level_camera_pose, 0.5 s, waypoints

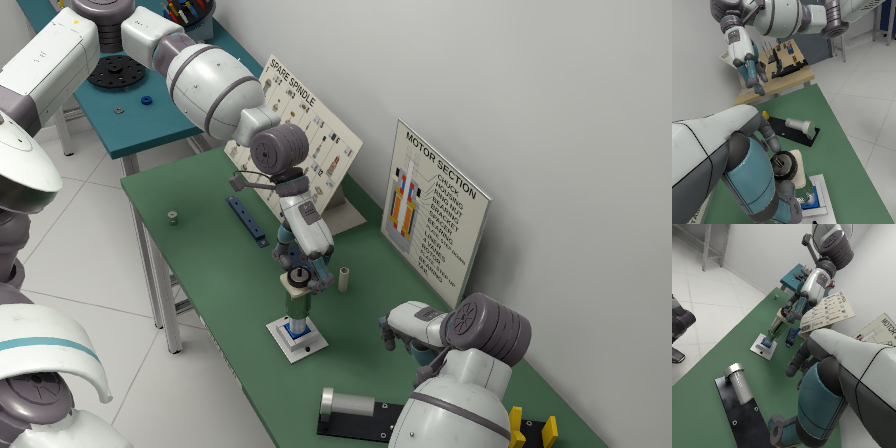R 176 925 611, -1 100 0, -50 -1 86, 41, tips 22 15 146, 22 100 148, 9 54 93. L -5 953 812, -9 99 -12, -72 2 70, 31, tips 25 -23 134, 24 -93 135, 9 -55 79. Base. Camera 1143, 5 70 71, 100 -7 0
R544731403499600500450499586041t500500500i500500500m500500500 L499738453491599488428502570031t500500500i500500500m500500500 B500500500

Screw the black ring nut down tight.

Rt499501500 L498738453497599485404502529031t499500500i499501500m500501513
